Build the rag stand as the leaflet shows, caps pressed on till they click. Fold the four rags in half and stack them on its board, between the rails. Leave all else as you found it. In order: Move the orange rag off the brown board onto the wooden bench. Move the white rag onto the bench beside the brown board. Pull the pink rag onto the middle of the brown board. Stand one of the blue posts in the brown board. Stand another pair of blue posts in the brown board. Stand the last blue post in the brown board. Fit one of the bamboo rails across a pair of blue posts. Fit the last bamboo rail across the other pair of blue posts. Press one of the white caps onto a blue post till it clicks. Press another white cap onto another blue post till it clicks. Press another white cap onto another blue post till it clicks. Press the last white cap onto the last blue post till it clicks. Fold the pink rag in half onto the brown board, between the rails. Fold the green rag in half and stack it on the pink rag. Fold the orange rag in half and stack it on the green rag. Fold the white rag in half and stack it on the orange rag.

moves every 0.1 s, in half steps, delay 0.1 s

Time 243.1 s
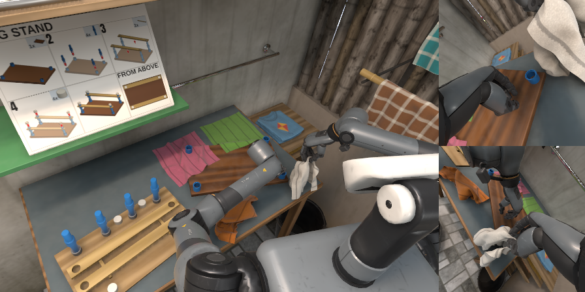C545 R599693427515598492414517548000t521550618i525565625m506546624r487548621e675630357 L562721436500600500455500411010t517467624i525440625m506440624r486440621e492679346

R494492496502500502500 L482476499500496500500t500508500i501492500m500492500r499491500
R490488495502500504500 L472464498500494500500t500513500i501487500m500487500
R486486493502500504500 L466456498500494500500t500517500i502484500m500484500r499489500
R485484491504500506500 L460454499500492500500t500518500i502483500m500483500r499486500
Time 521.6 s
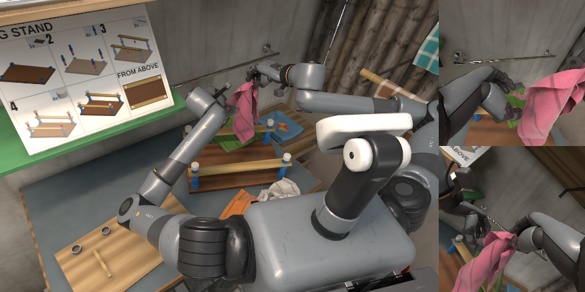C545 R539635453475591534447457573000t516555619i525567624m506569623r486566621e652616395 L517658458564571531544500410045t517484623i526423625m506422624r485422621e458673353

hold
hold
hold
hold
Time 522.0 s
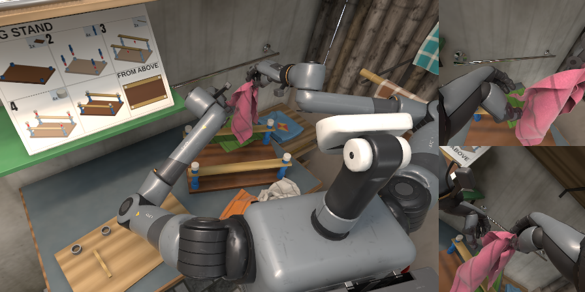C545 R539635453475591534447457573000t516555619i525567624m506569623r486566621e652616395 L517658458564571531544500410045t517484623i526423625m506422624r485422621e458673353

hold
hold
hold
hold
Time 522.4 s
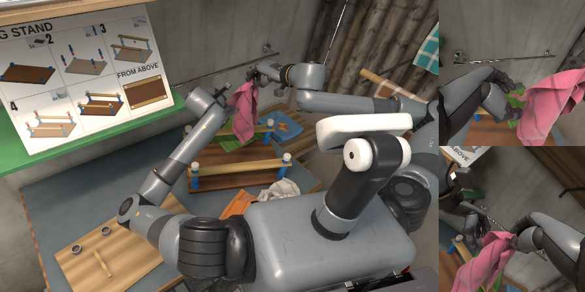C545 R539635453475591534447457573000t516555619i525567624m506569623r486566621e652616395 L517658458564571531544500410045t517484623i526423625m506422624r485422621e458673353

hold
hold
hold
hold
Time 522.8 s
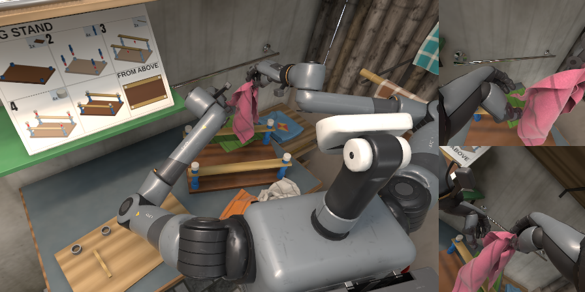C545 R539635453475591534447457573000t516555619i525567624m506569623r486566621e652616395 L517658458564571531544500410045t517484623i526423625m506422624r485422621e458673353

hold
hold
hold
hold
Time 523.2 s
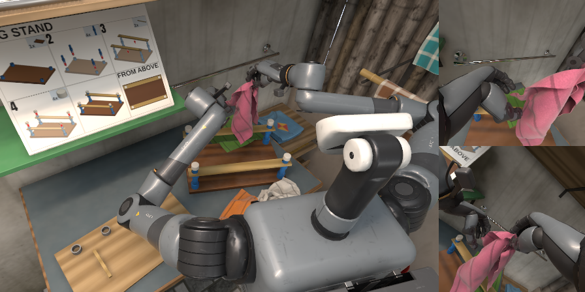C545 R539635453475591534447457573000t516555619i525567624m506569623r486566621e652616395 L517658458564571531544500410045t517484623i526423625m506422624r485422621e458673353

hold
L504500502
L506500504
L508500504
L508500504
L506498502
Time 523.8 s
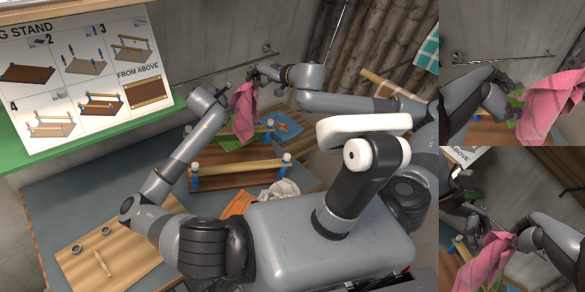C545 R539635453475591534447457573000t516555619i525567624m506569623r486566621e652616395 L518658459564571531544500410045t517484623i526423625m506422624r485422621e459673354

hold
hold
hold
Lt500495500i500505500m500504500r500505500
hold
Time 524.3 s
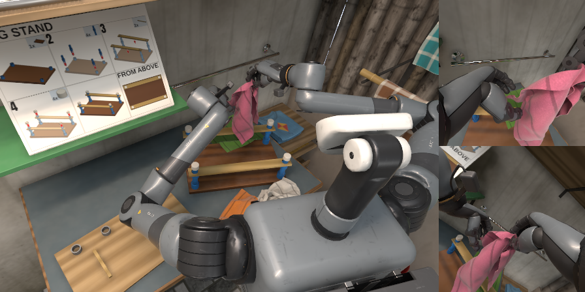C545 R539635453475591534447457573000t516555619i525567624m506569623r486566621e652616395 L518658459564571531544500410045t517484623i526423625m506422624r485422621e459673355

Li500505500m500504500r500505500
Lt500497500i500504500m500504500r500505500
Lt500497500i500504500m500504500r500505500
Li500504500m500504500r500505500
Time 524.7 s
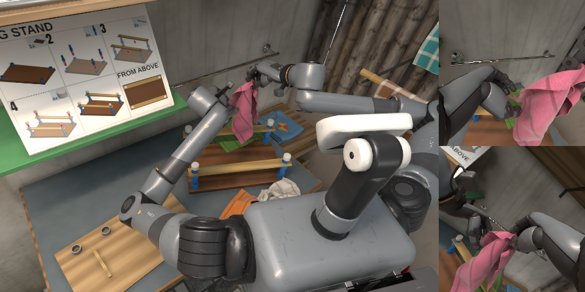C545 R539635453475591534447457573000t516555619i525567624m506569623r486566621e652616395 L518658459564571531544500410034t517479623i526430625m506428624r485429621e459673355

L500500500t500497500i500504500m500504500r500505500
Lt500497500i500504500m500504500r500505500
Lt500497500i500504500m500504500r500505500
Lt500497500i500504500m500504500r500505500
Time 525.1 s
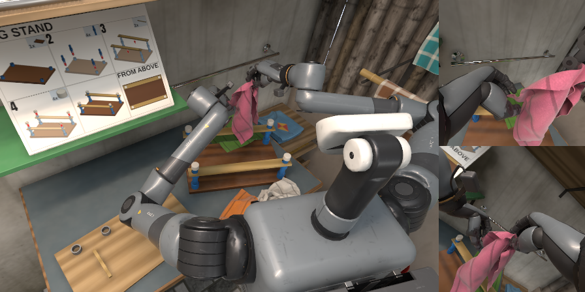C545 R539635453475591534447457573000t516555619i525567624m506569623r486566621e652616395 L518658459564571531544500410026t517476623i525435625m506433624r486436621e459673355

Lt500497500i500505500m500504500r500505500
Lt500496500i500505500m500504500r500505500
Lt500496500i500505500m500504500r500505500
Lt500496500i500505500m500504500r500505500
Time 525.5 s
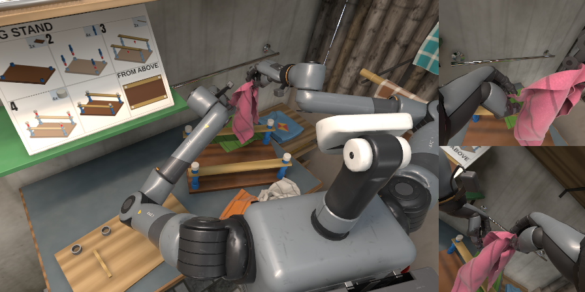C545 R539635453475591534447457573000t516555619i525567624m506569623r486566621e652616395 L518658459564571531544500410016t517472623i525440625m506438624r486442621e459673355

Lt500496500i500505500m500504500r500505500
Lt500496500i500505500m500504500r500504500
Lt500496501i500505500m500504501
Lt500496501m500504501
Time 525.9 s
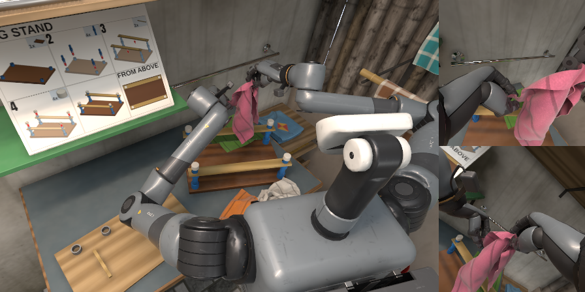C545 R539635453475591534447457573000t516555619i525567624m506569623r486566621e652616395 L518658459564571531544500410006t517467623i524446625m506443624r487447621e459673355

Lt500495500i500503500m500505500r500502500
Lt500493500i500505499m500506500r500505500
Lt500493500m500506500
Lt500492499
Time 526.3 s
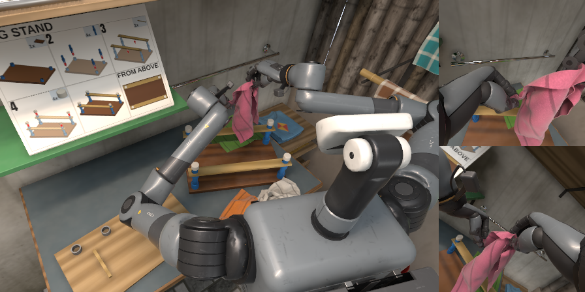C545 R539635453475591534447457573000t516555619i525567624m506569623r486566621e652616395 L518658459564571531544500410000t517464625i524448625m506449625r487451621e459673355

Lt501490497i499506498m500503498
Lt503478492i499513495m500506497
Lt504468486i498519491m500509495
Lt505466484i498521490
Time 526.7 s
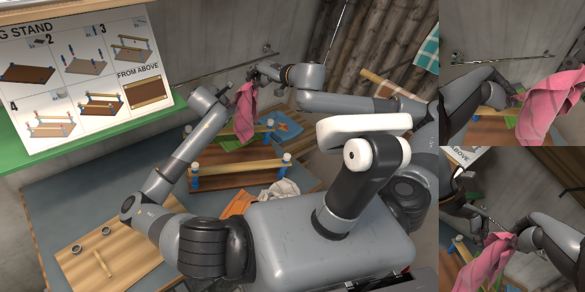C545 R539635453475591534447457573000t516555619i525567624m506569623r486566621e652616395 L518658459564571531544500410000t515461624i524449625m506454624r487453621e459673355

hold
hold
hold
hold
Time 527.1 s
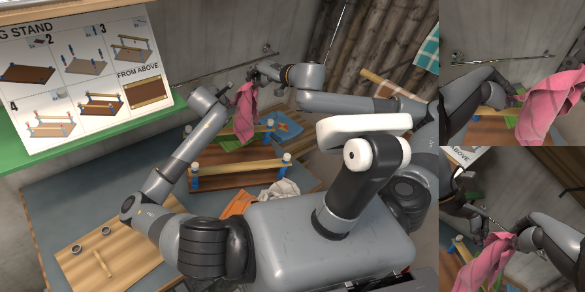C545 R539635453475591534447457573000t516555619i525567624m506569623r486566621e652616395 L518658459564571531544500410000t515460624i524448625m506454624r487453621e459673355

hold
hold
hold
hold
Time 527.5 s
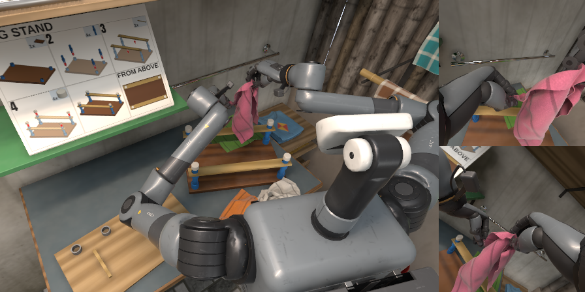C545 R539635453475591534447457573000t516555619i525567624m506569623r486566621e652616395 L518658459564571531544500410000t515460624i524448625m506454624r487453621e459673355

hold
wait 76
Rt504516491
Rt502504497i499492498m500498499r500503501
Rt501480503i500503500m500504500r499509501
